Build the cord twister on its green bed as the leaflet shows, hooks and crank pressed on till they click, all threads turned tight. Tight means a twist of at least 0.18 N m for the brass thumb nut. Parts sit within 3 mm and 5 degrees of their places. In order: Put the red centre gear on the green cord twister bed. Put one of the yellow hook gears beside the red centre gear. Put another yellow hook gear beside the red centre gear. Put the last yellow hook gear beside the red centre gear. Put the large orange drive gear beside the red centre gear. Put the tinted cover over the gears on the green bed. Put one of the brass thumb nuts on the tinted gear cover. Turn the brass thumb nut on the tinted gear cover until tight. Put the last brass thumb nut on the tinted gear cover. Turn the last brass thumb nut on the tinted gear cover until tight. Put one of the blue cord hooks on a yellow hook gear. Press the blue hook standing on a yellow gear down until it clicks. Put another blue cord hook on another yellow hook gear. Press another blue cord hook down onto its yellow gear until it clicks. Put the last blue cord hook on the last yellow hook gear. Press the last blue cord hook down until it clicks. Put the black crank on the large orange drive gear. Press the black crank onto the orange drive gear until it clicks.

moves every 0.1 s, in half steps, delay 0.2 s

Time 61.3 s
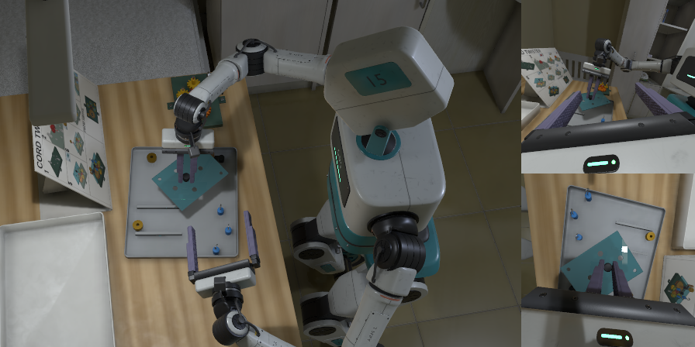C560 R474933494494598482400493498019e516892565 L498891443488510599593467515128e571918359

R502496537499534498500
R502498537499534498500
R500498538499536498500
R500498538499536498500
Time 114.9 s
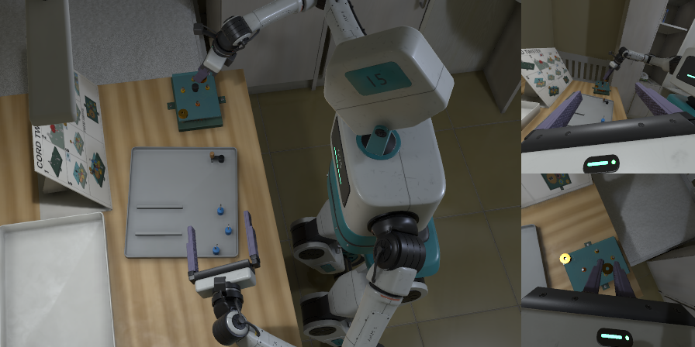C560 R480932581462591515536500593025e569874612 L498891443488510599593467515128e571918359

R505512516
hold
hold
hold
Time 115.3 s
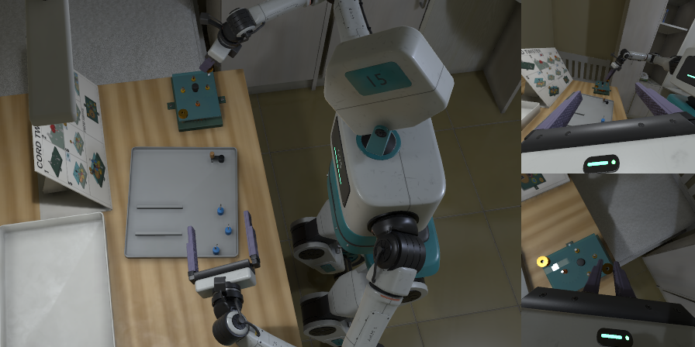C560 R483935590464591518543499590025e575871613 L497891443488510599593467515128e571918359

R500506500
R502514499
R501514502
R501510502
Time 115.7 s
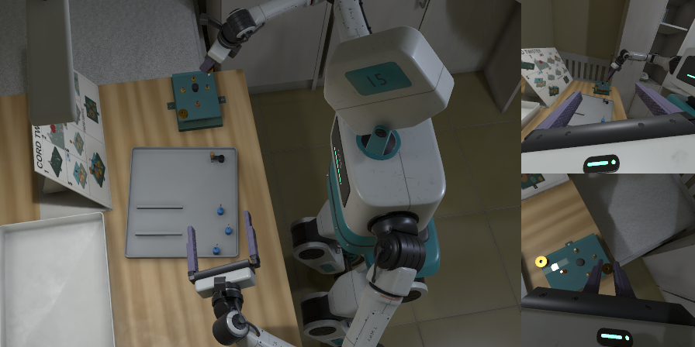C560 R483936591464591518543499590025e575871613 L498891443488510599593467515128e571918359

R500510500498500501500
R500510500
R502508499500500500500
hold
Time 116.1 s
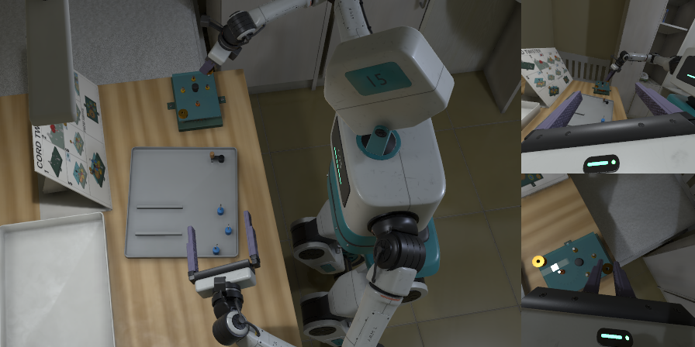C560 R483938591463591517543500590025e575871613 L498891443488510599593467515128e571918359

R501502502
hold
R501502502502500499515
hold
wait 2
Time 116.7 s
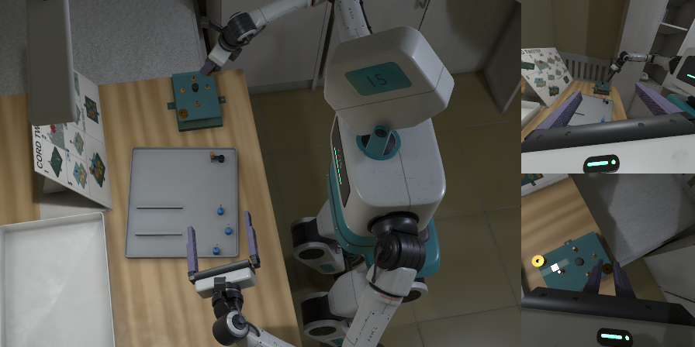C560 R483939590463591517543500590025e575871613 L498891442488510599593467515128e571918359

R499496498
R499482498
R500470500499498498500
R502476499496492490500
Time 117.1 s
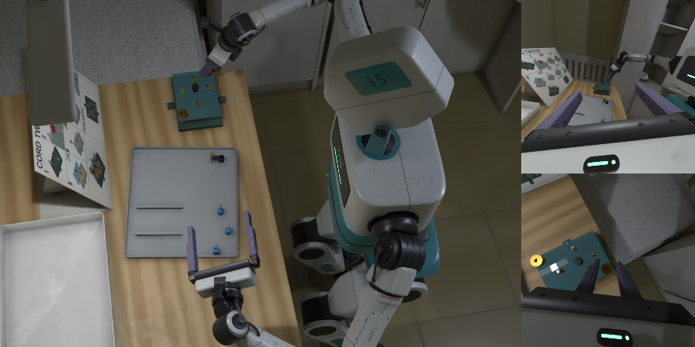C560 R484939591463591518543499590040e575871613 L498891443488510599593467515128e571918359

R502490499492484484500
R502502496490480478500
R505506497491478475500
R505508497492476472500
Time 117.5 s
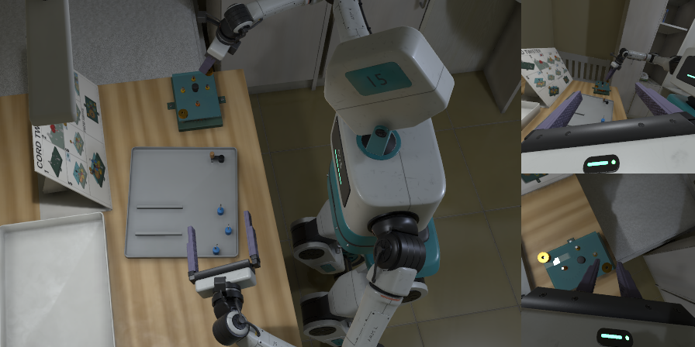C560 R484934590468594513537500593040e574872613 L498891443488510599593467515128e571918359

R503506498493476471500
R503506498496476472500
R506506498497472473500
R504504500499444484500
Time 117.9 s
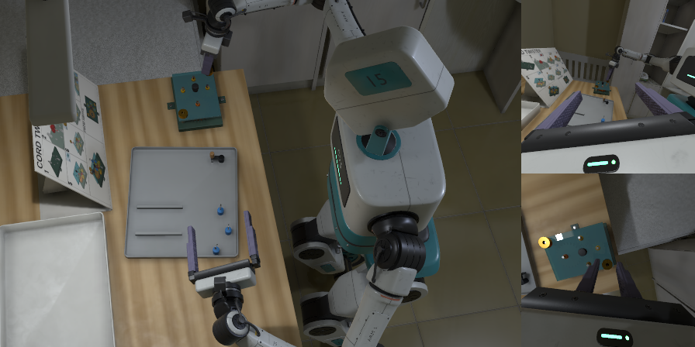C560 R485936590488599502519500598040e565876611 L498891443488510599593467515128e571918359

R501502502501414494500
R501500502501400502500e501492502
R500500500501396502500
R500500500500396500500
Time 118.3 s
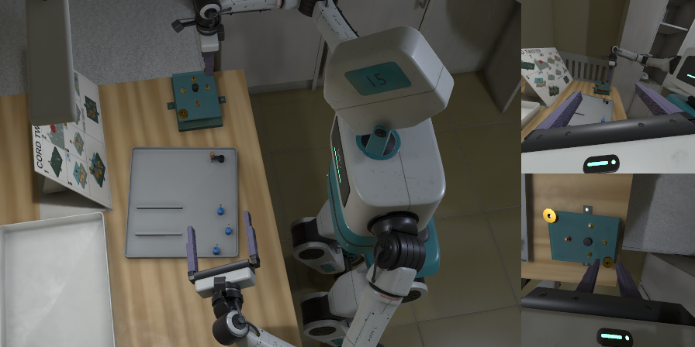C560 R486936590500600500477500597040e557879608 L498891443488510599593467515128e571918359

R500500500500398500500
R500500500500398500500
R500500500500398500500
R500500500500398500500
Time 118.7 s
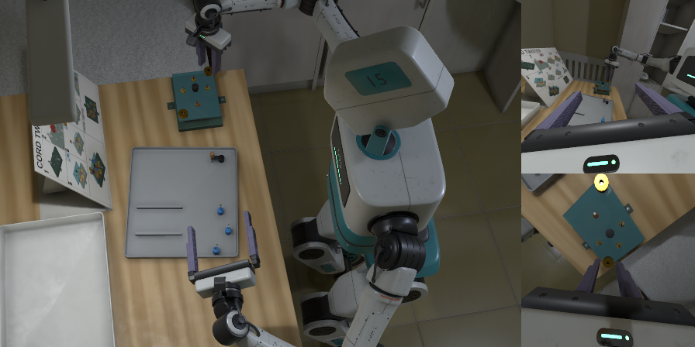C560 R486936590500600500415500552040e558878608 L497891443488510599593467515128e571918359

R498500501500398500500
R500500500500396500500
R500500500500396500500
R500500500500398500500
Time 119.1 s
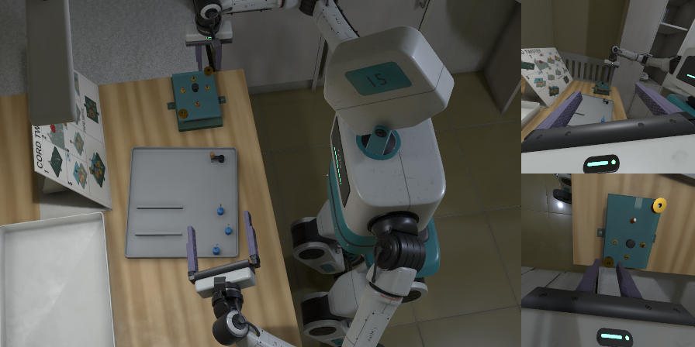C560 R486936590500600500403500477040e558879608 L498891443488510599593467515128e571918359

R500500500500398500500
R500500500500398500500
R500500500500404500500
R500500500500440500500
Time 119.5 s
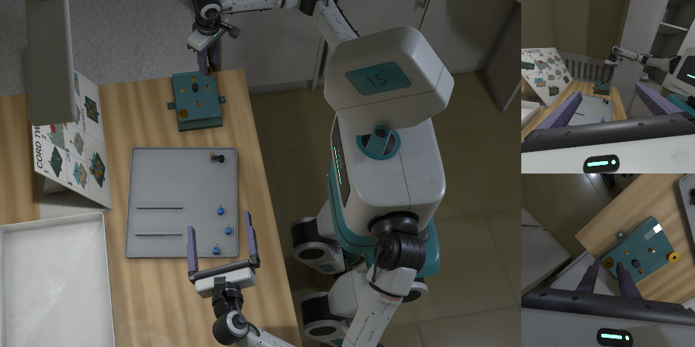C560 R486936590500600500448500414040e558879608 L498891443488510599593467515128e571918359

hold
hold
hold
R500514500
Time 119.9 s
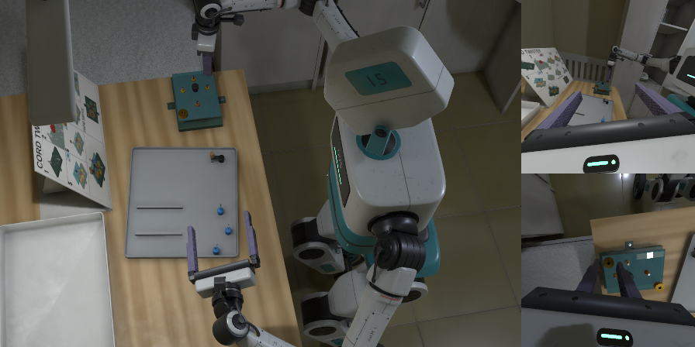C560 R486936590500600500492500400040e558879608 L498891443488510599593467515128e571918359

R499526498
R501528497
R501522497
R500512500
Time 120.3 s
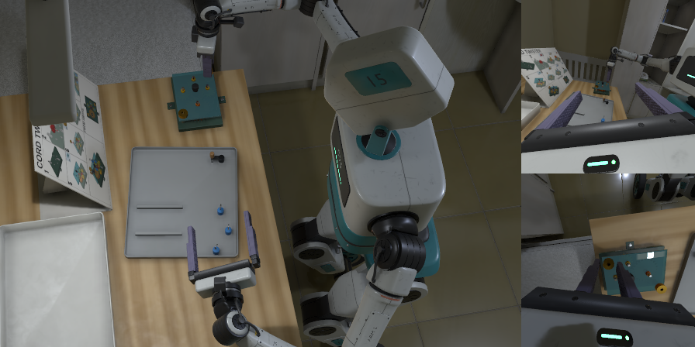C560 R486939590500600500491500400040e558879608 L498891443488510599593467515128e571918359

hold
R500500500
R500500500500500500495
hold
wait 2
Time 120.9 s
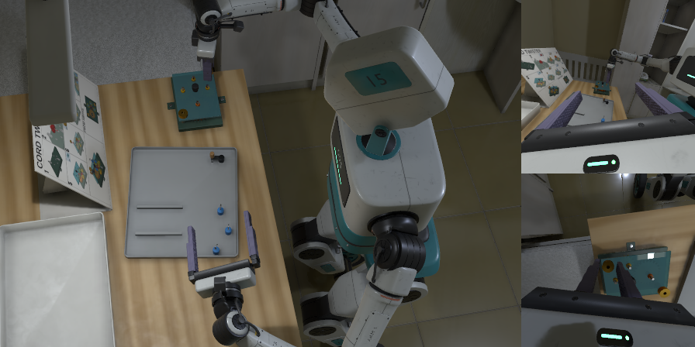C560 R486942589500600500491500400040e558880608 L498891443488510599593467515128e571918359

hold
R500500500500500500495
hold
R500500500500500500495
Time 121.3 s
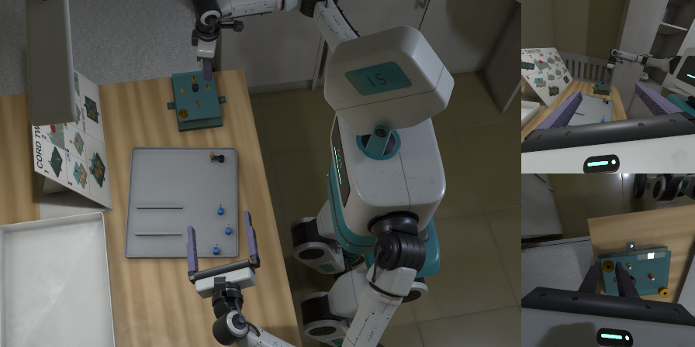C560 R486942589500600500491500400030e558880608 L498891443488510599593467515128e571918359

hold
R500500500500500500495
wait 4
R500500500500546500500e501492502
R500500500500592500500
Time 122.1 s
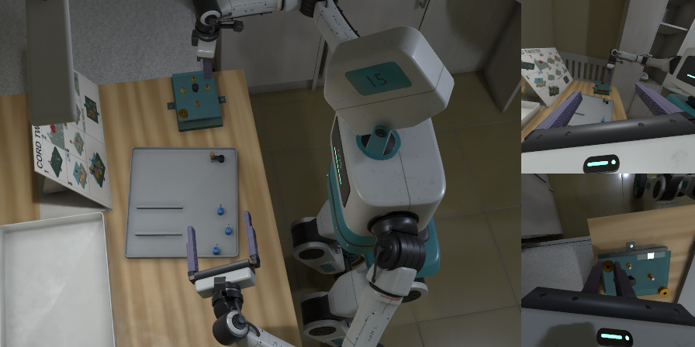C560 R486942589500600500491500400027e558880608 L498891443488510599593467515128e571918359

R500500500500608500500
R500500500500608500500
R500500500500608500500
R500500500500610500500
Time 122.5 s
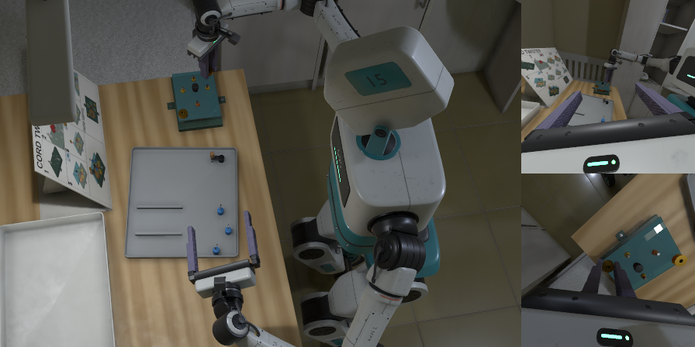C560 R486942589500600500432500426027e558879608 L498891443488510599593467515128e571918359

R500500500500610500500
R501500502500610500500
R501500502500608500500
R501500502500608500500
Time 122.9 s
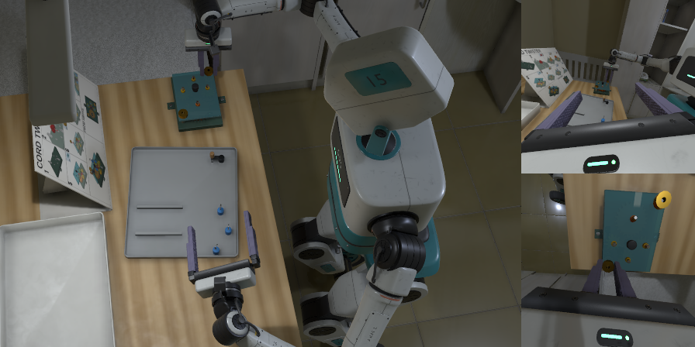C560 R486942589500600500400500501027e558879608 L498891443488510599593467515128e571918359

R500500500500610500500
R500500500500610500500
R501500502500610500500
R501500502500610500500
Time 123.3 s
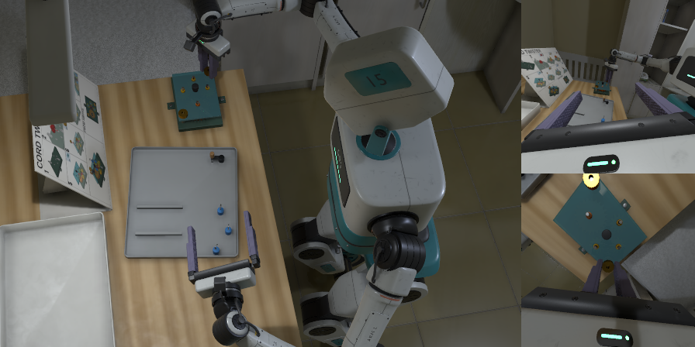C560 R485942589500600500434500575027e558880608 L498891443488510599593467515128e571918359

R501500502500608500500e501492502
R500500500500608500500
R500500500500610500500
R500500500500610500500
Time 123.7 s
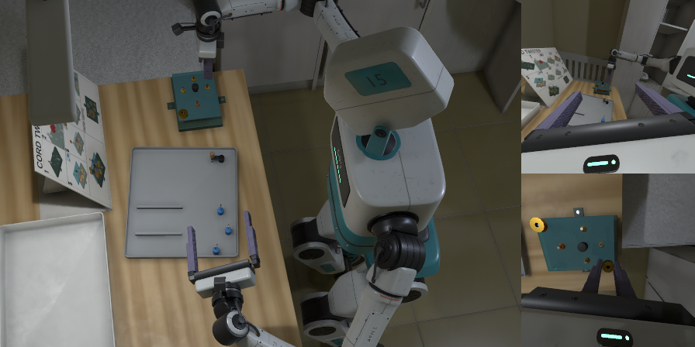C560 R485942589500600500511500599027e558879608 L498891443488510599593467515128e571918359

R500500500500610500500
R500500500498610501500
R500500500498608501500
R500500500500608500500
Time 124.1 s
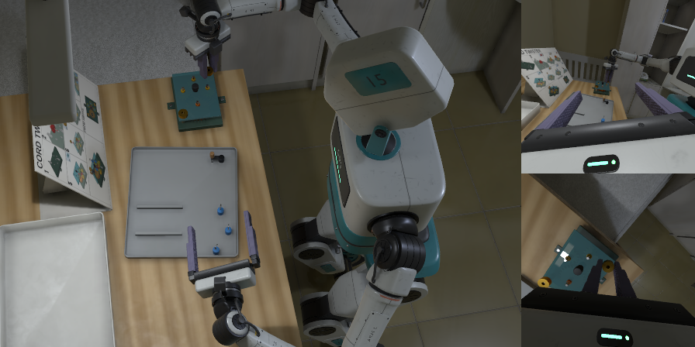C560 R485942589500600500581500558027e558880608 L498891443488510599593467515128e571918359

R500500500500610500500
R500500500500610500500
R500500500500608500500
R500500500500602500510
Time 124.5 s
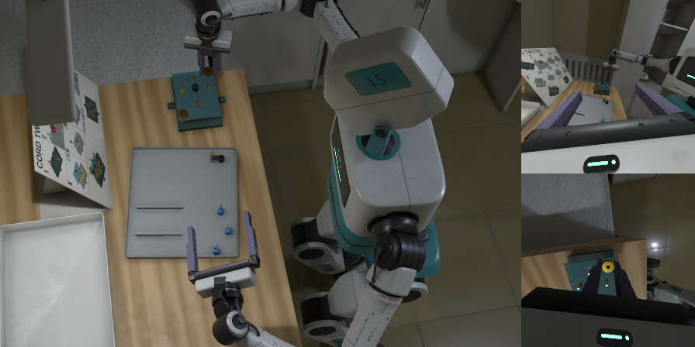C560 R486943589500600500598500479027e558880608 L498891443488510599593467515128e571918359

R500500500500570500507
R500500500500534500500
R500500500500512500500
hold
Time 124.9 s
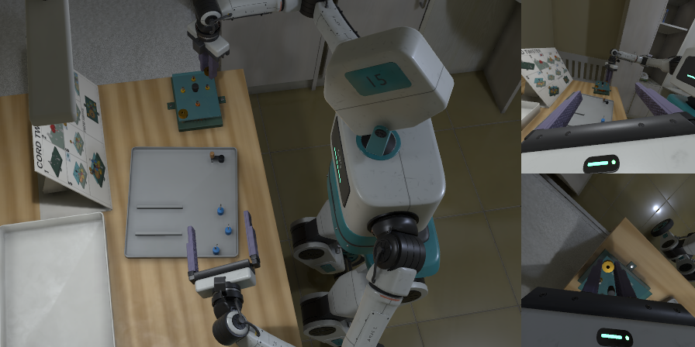C560 R486943589500600500567500426027e558880608 L498891443488510599593467515128e571918359

hold
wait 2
R500500500500454500500
R500500500500408500500
R500500500500392500500
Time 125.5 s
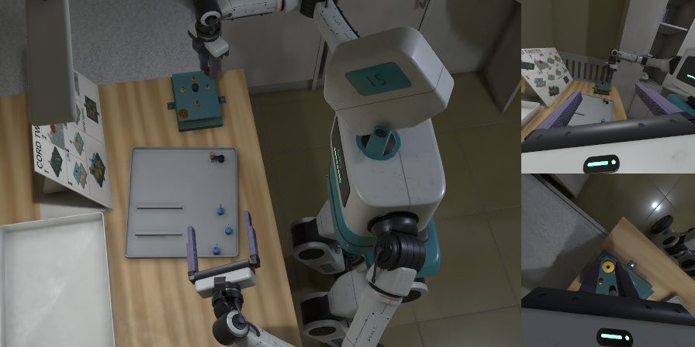C560 R486943589500600500568500427034e558880608 L498891443488510599593467515128e571918359

R500500500500390500500
R500500500500390500500
R500498500500392500500e501490502
R500498500500392500500
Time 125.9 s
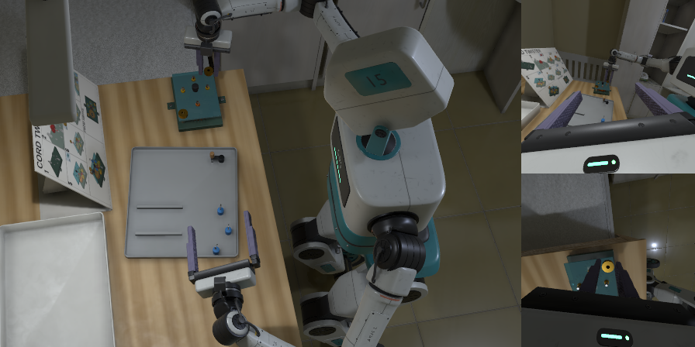C560 R486943589500600500600500500034e558880608 L498891443488510599593467515128e571918359

R500498500500392500500
R500502500500390500500
R500500500500390500500
R500500500500392500500
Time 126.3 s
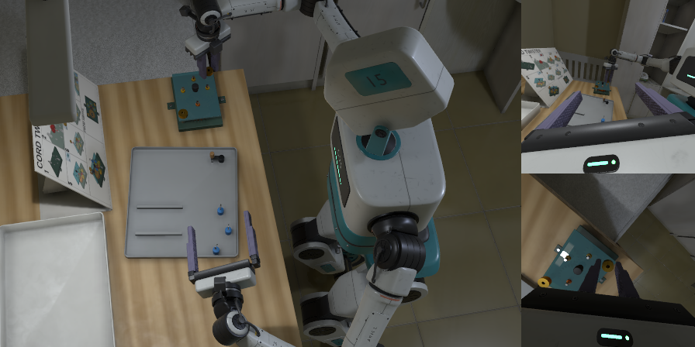C560 R486942589500600500567500574034e558879608 L498891443488510599593467515128e571918359

R500500500500392500500
R500500500500390500500
R500498500500390500500
R500498500500390500500
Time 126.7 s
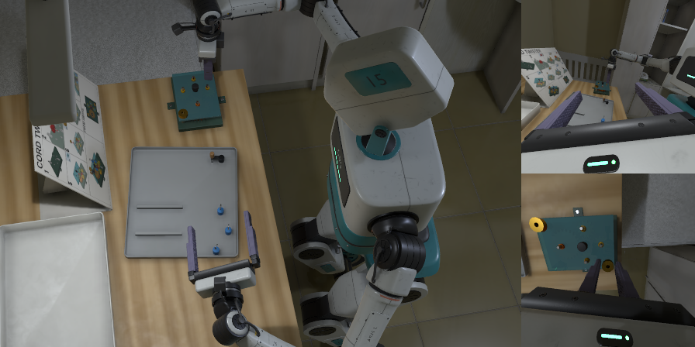C560 R486942589500600500490500600034e558880608 L498891443488510599593467515128e571918359

R500500500500392500500
R500500500500392500500
R500500500500390500500
R500500500500390500500
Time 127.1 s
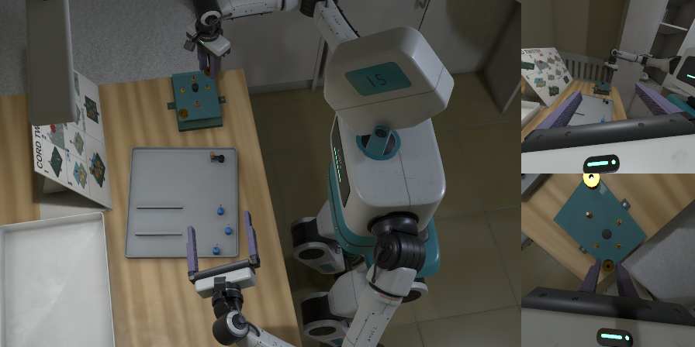C560 R486942589500600500420500559034e558880608 L498891443488510599593467515128e571918359

R500500500500392500500
R500500500500392500500
R500500500500390500500
R500500500500390500500
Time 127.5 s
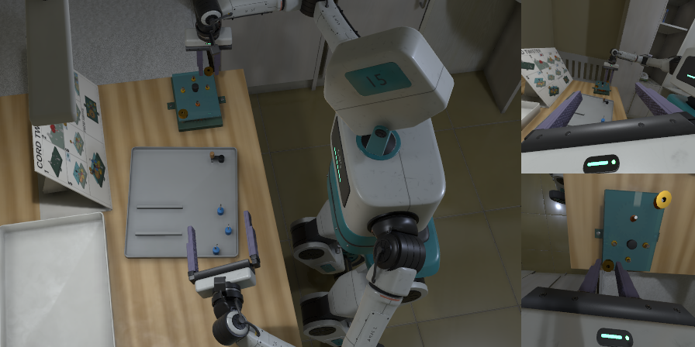C560 R486942589499600500402499480034e558880608 L498891443488510599593467515128e571918359

R500500500502392499500e497494499
R500500500502392499500
R500500500500398500495
R500500500500430500500
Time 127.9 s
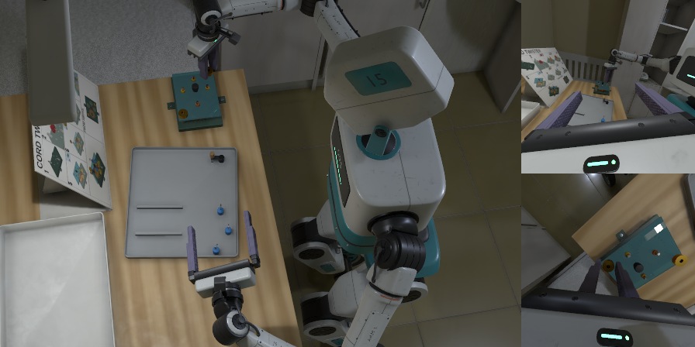C560 R486942589500600500449500414034e558879608 L498891443488510599593467515128e571918359

R500498500500466500500
R500500500500488500500
R500500500500498500495
hold
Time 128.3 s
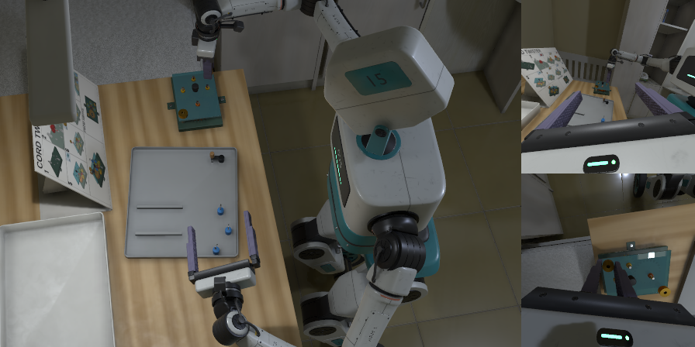C560 R486942589500600500491500400029e558879608 L498891443488510599593467515128e571918359

hold
hold
R500500500500500500495
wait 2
R500500500500546500500
R500500500500592500500
R500500500500608500500
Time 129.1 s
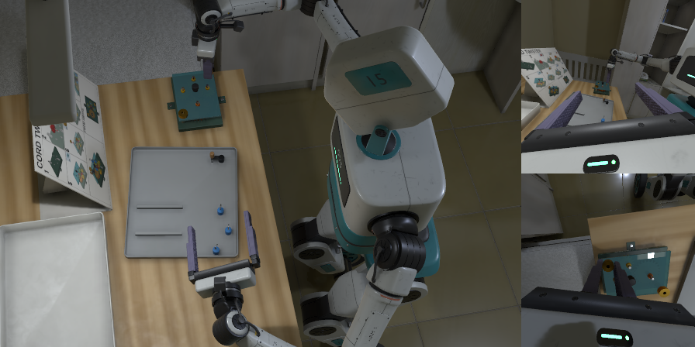C560 R485942589500600500492500400027e558879608 L498891443488510599593467515128e571918359

R500500500500610500500
R500500500500610500500
R500500500500608500500
R500500500500608500500
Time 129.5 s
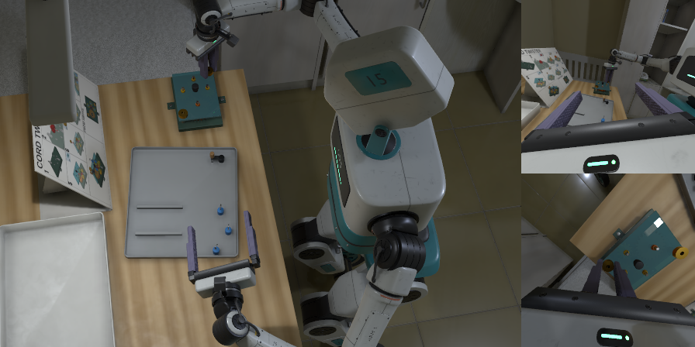C560 R485942589500600500425500434027e558879608 L498891443488510599593467515128e571918359

R500500500500610500500
R500500500498610501500
R500500500498608501500e501494502
R500500500500608500500
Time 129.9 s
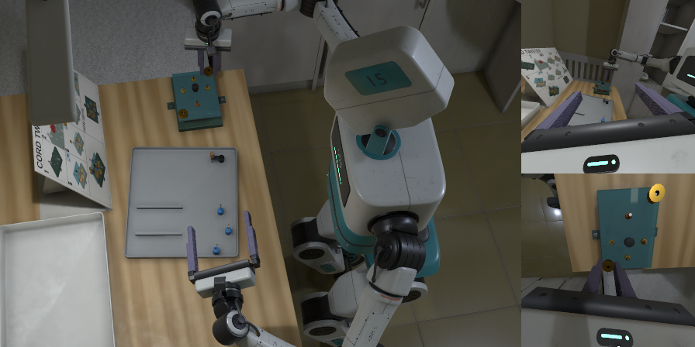C560 R486942589500600500401500511027e558880608 L498891443488510599593467515128e571918359

R500500500500610500500
R500500500500610500500
R500500500500610500500
R500500500500610500500
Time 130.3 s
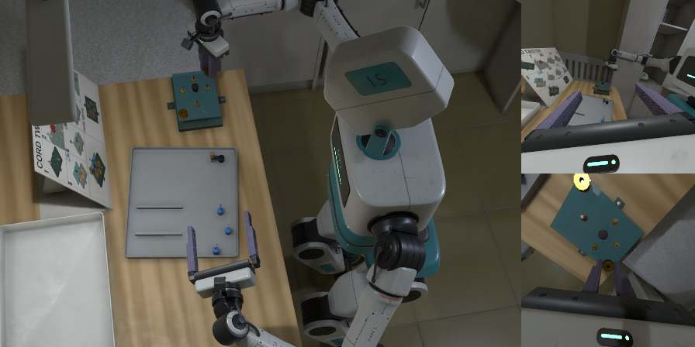C560 R486942589500600500442500581027e558879608 L498891443488510599593467515128e571918359

R500500500500608500500
R500500500500608500500
R500500500500610500500
R500500500500610500500
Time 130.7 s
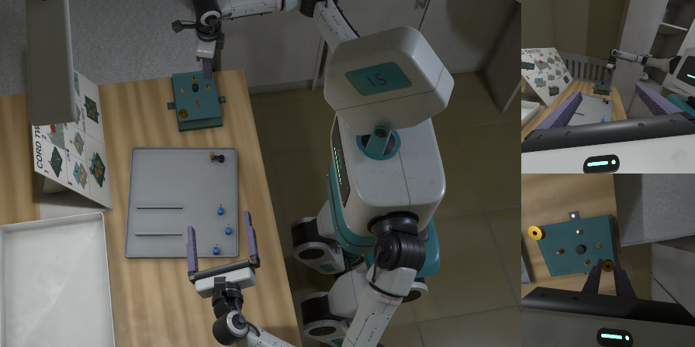C560 R486942589500600500521500598027e558880608 L498891443488510599593467515128e571918359

R500500500500610500500
R500500500500608500500e504492502
R500500500500608500500
R500500500500610500500
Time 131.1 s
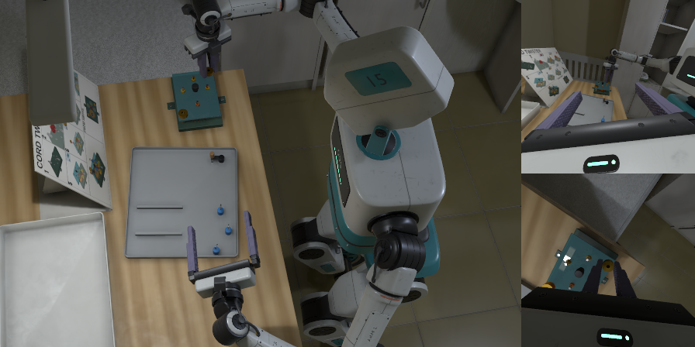C560 R486942589500600500587500549027e558880608 L498891443488510599593467515128e571918359

R500500500500610500500
R500500500500610500500
R500500500500602500510
R500500500500570500507
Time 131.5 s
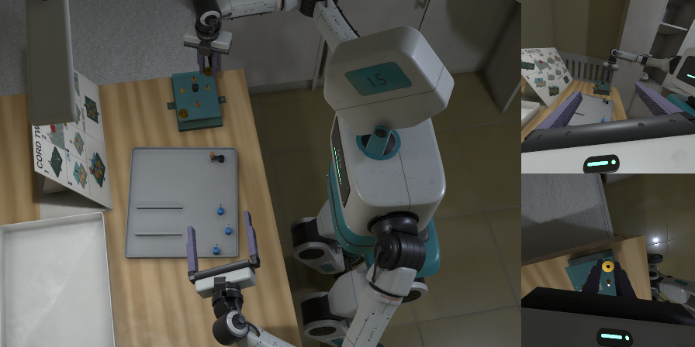C560 R486942589500600500595500469027e558880608 L498891443488510599593467515128e571918359

R500500500500534500500
R500500500500512500500
hold
hold
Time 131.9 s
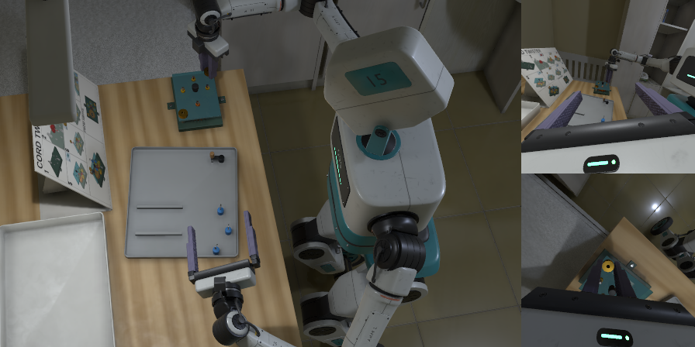C560 R486942589500600500565500424029e558880608 L498891443488510599593467515128e571918359

hold
hold
hold
R500500500500454500500
R500500500500406500500
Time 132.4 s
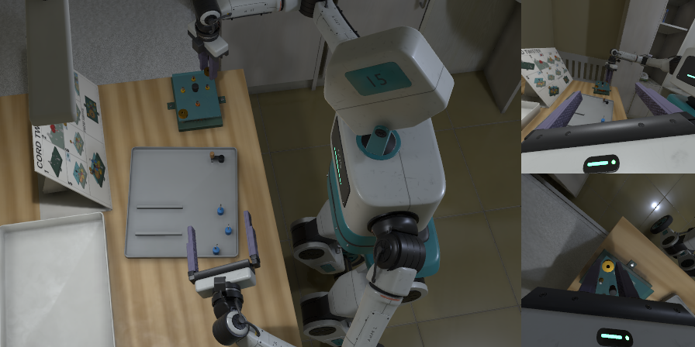C560 R486942589500600500564500424034e558880608 L498891443488510599593467515128e571918359

R500500500500392500500
R500500500500392500500
R500500500500390500500
R500500500500390500500
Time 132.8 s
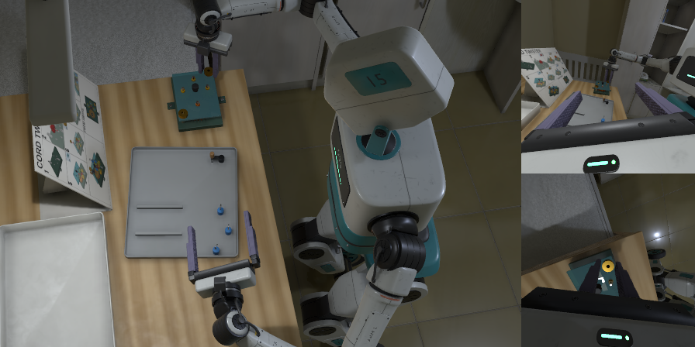C560 R485942589500600500598500479034e558880608 L498891443488510599593467515128e571918359

R501500502500392500500
R501500502500392500500
R500500500500390500500
R500500500500390500500
